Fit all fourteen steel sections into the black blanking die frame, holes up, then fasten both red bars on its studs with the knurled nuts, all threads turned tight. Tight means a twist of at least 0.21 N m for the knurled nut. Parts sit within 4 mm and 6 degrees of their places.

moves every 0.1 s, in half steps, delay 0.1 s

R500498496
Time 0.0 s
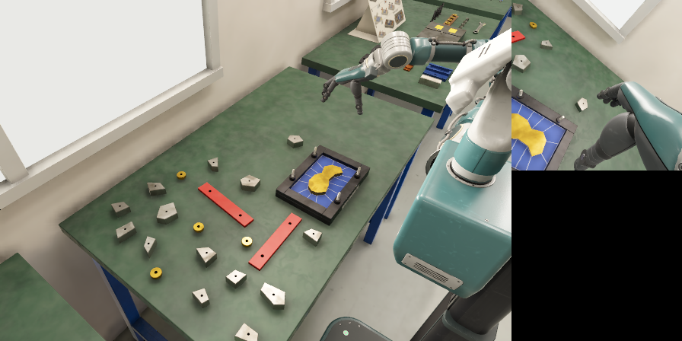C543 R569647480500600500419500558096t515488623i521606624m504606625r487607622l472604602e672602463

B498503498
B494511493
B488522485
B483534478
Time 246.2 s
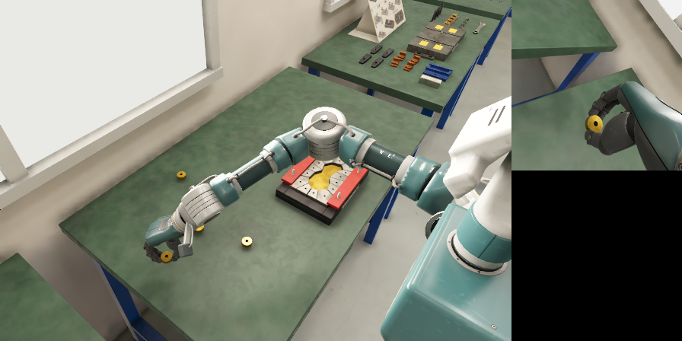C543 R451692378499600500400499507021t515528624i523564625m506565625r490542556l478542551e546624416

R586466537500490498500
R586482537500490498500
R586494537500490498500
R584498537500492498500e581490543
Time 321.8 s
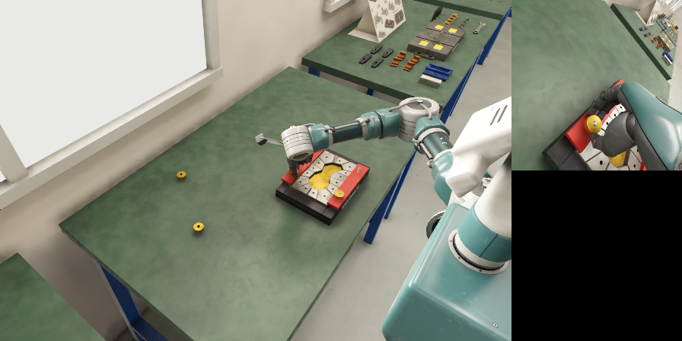C543 R535693456500600500528500596023t504527623i525565626m506566626r491541558l478540552e609634442

Rt506493501i499508500m500508500r500500503l501499502
Rt507495501m500507500r500499504l501499505
R502498498t507498501i499502500m500502500
R500488498t504495501i499505500m500504500l500500503
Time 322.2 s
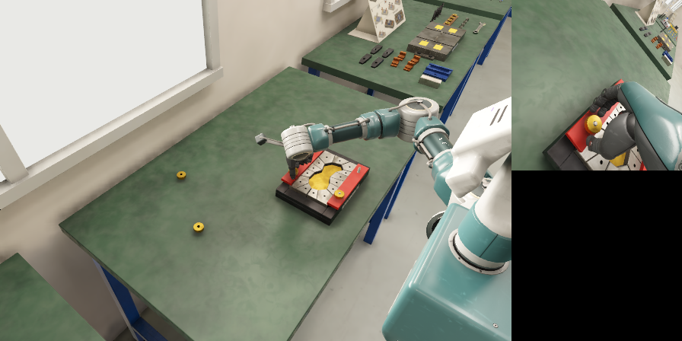C543 R535692456500600500528500596037t511521624i525573625m506574625r491540561l479539556e609633442

R500478496t503496501r500500502l500500502
R489468489m500503500l500500502
R475466480i500501500r500500502l500500502
R450474465r499500502
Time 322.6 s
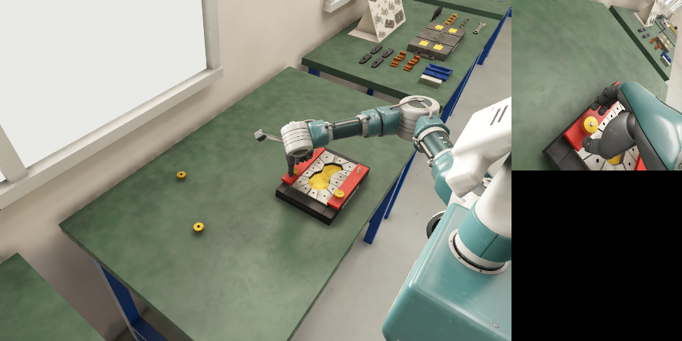C543 R534688455500600500528500596045t514517625i524577625m506577625r491540563l479539559e609632442

R429488454500498498500e422500495
R414496443r500500502e407502490
R408498440500498500500e401488484
R408500438e398470478
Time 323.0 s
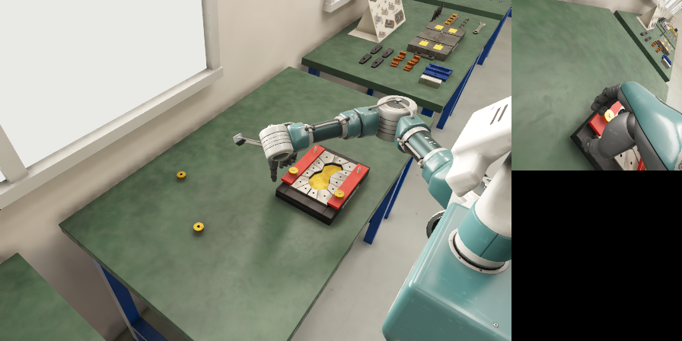C543 R519686446501600500527500596045t515517625i524577625m506577625r490540566l479539559e594632441

R410498438500498502500e400464472
R410498438500496500500e402468464
R408498438e405478458
R408498438e405492448
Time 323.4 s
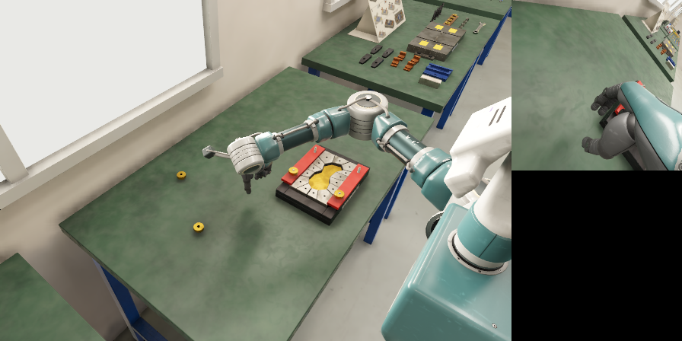C543 R499686433501600499526500597045t515517625i524577625m506577625r490540566l479539560e573626435

R408502438500498502500e410508444
R408510438e414514437
R410526438500496502500e415522429
R414542441e423530425
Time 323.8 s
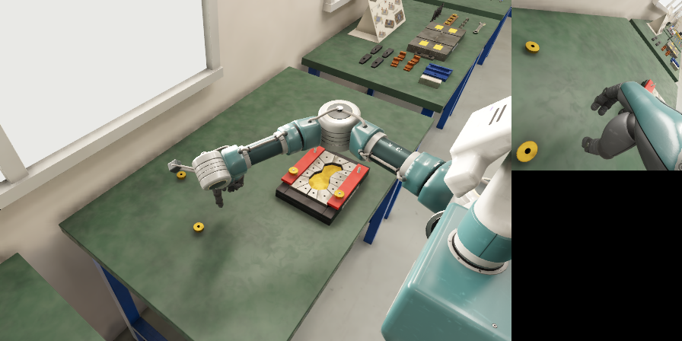C543 R480687421501600499525501597045t515517625i524577625m506577625r490540566l479539560e554626423

R422550447
R441544458500498500500
R462528472
R483514487
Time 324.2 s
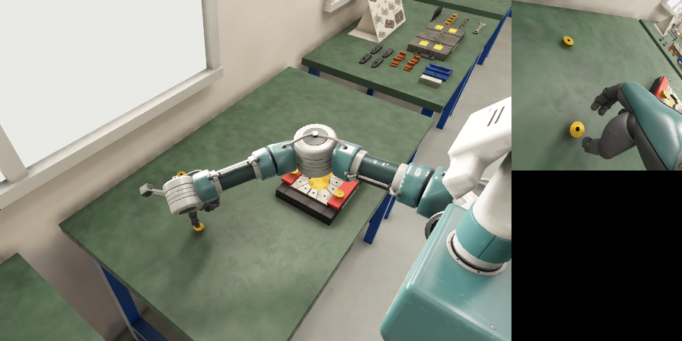C543 R465696411501600499523501597045t515517625i524577625m506577625r490540566l479539560e539632408

hold
hold
hold
R500508498
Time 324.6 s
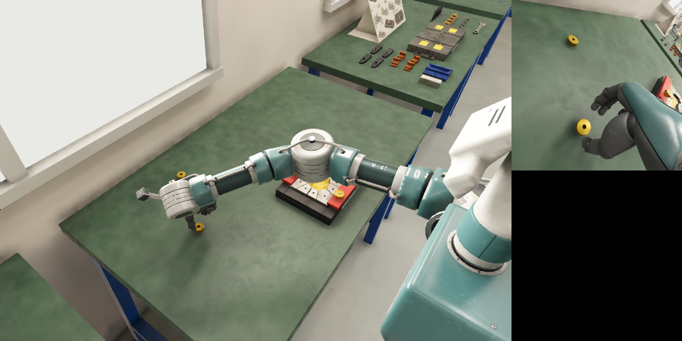C543 R464698410501600499523501597045t515517625i524577625m506577625r490540566l479539560e537634405

R500518500502500502500
R502530498
R502534498
R502532498
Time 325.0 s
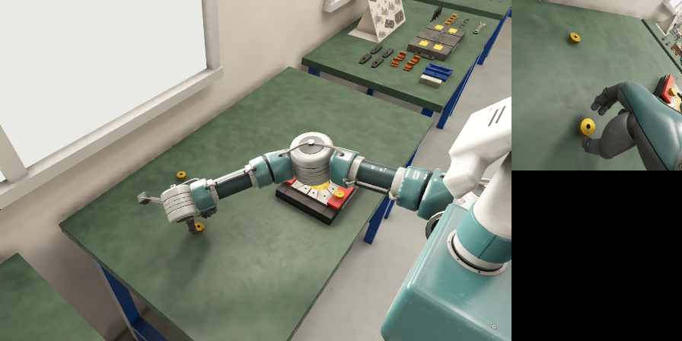C543 R464702411500600500523500597045t515517625i524577625m506577625r490540566l479539560e537636404

R502524498
hold
R502504496
hold
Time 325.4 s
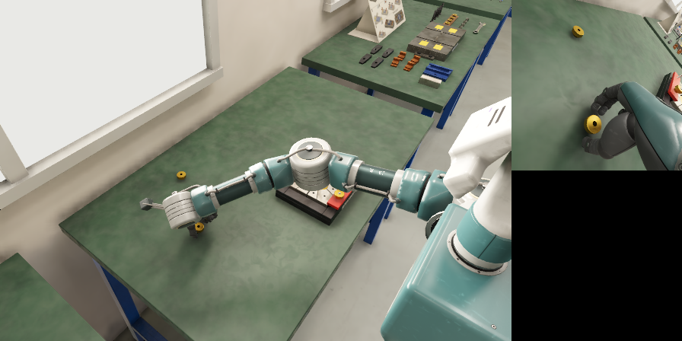C543 R464707411500600500523500597045t515517625i524577625m506577625r490540566l479539560e537639403

Rt500506500i500495500m500495500
hold
Rt500506500i500495500m500495500
Rt500505500i500495500m500495500
Rt500505500i500495500m500495500
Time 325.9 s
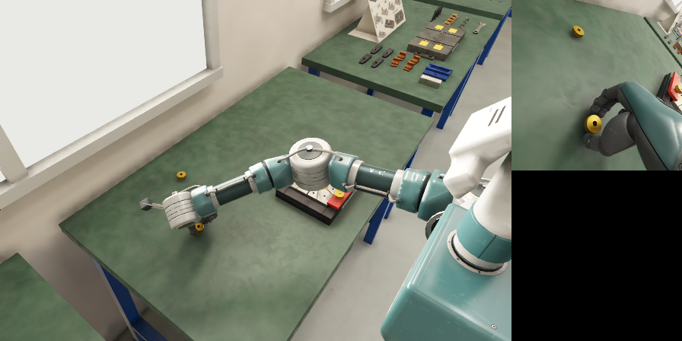C543 R464707411500600500523500597033t515523625i524571625m506571625r490540566l479539560e537639403

Rt500505500i500495500m500495500
Rt500506500i500495500m500495500
Rt500501499i500497500m500499500
Rt501511497i499496499m500496498r500501499l500500499
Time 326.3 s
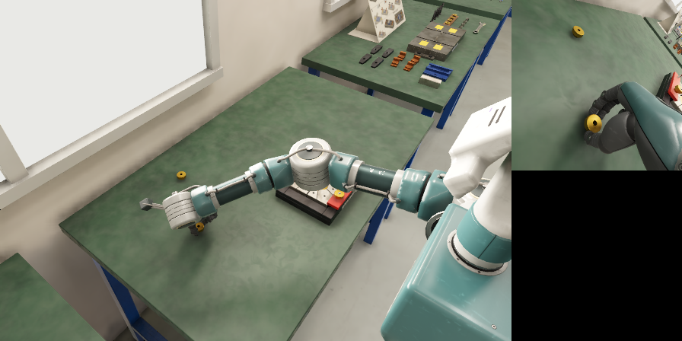C543 R464707411500600500523500597025t515527625i524566626m506567626r490540566l479539560e537639403

Rt502521493i499492497m500491496r500500497l501500497
Rt503527490i498488496m499488495
Rr500500497l501501497
Rt502522493i498489497r500500497
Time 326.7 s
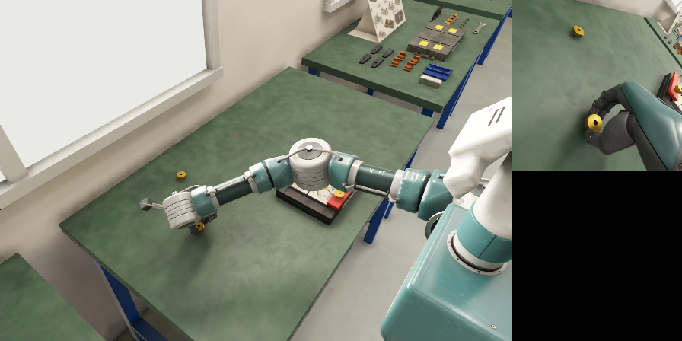C543 R464707410500600500523500597022t515529624i524566625m506567625r491540563l479539557e537639403

Rt502521494m500489496r500500497l500500498
Rr500500497l500500498
Rr500500497l500500498
hold
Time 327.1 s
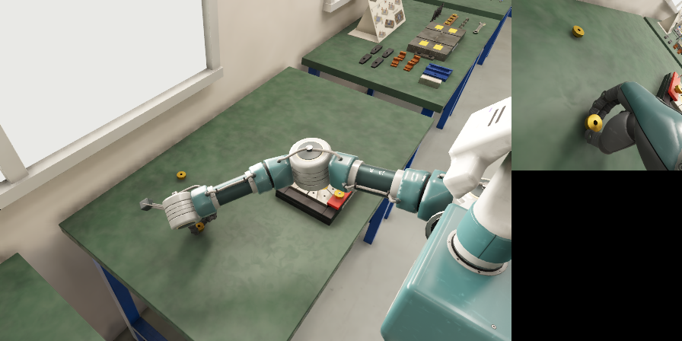C543 R464707410500600500523500597022t515529624i523566625m506566625r491540560l479540554e537639403

R502494500r499501498l500501498
R502486500
R508472505
R521454513t501521493r500501499l500501499
